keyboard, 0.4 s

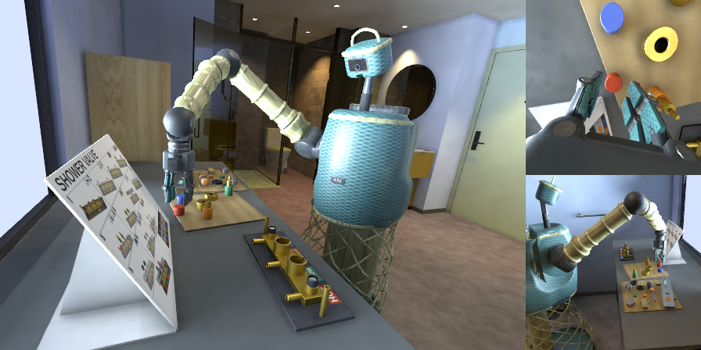R -236 295 771, 0 100 0, 99 0 -10, 44. Base. Camera 364, 2 25 97, 100 -9 0

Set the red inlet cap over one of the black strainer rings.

> a2 f13 w3
